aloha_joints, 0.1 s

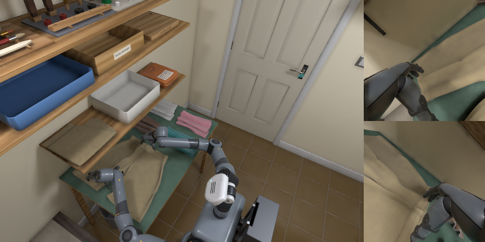R joints 42 64 -34 99 51 -71 41, 671 -327 82, 0 -1 -100, 100 -8 0, 90, tips 16 -7 124, 28 100 125, 6 99 125, -17 100 121. L joints 71 24 -55 60 45 -66 44, 773 50 61, -1 -1 -100, -100 9 1, 96, tips 16 20 117, 30 -114 119, 6 -115 120, -19 -115 117. Torso joints 488. Base. Camera 58 501 1365, 29 -64 -71, -88 -47 7
[1.247, 0.425, -0.965, 1.041, 0.791, -1.157, 0.760, 1.00, 0.016, 0.020, 0.117, 0.030, -0.114, 0.119, 0.006, -0.115, 0.120, -0.019, -0.115, 0.117, 0.734, 1.120, -0.595, 1.723, 0.896, -1.239, 0.718, 0.94, 0.016, -0.007, 0.124, 0.028, 0.100, 0.125, 0.006, 0.099, 0.125, -0.017, 0.100, 0.121, 0.488, 0.000, 0.000, 0.000]

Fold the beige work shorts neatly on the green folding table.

[1.228, 0.467, -0.946, 1.138, 0.784, -1.209, 0.785, 1.00, 0.017, 0.021, 0.117, 0.030, -0.113, 0.119, 0.006, -0.115, 0.120, -0.019, -0.115, 0.117, 0.714, 1.151, -0.571, 1.765, 0.915, -1.255, 0.725, 0.94, 0.016, -0.007, 0.124, 0.029, 0.100, 0.125, 0.006, 0.099, 0.125, -0.017, 0.100, 0.121, 0.488, 0.000, 0.000, 0.000]
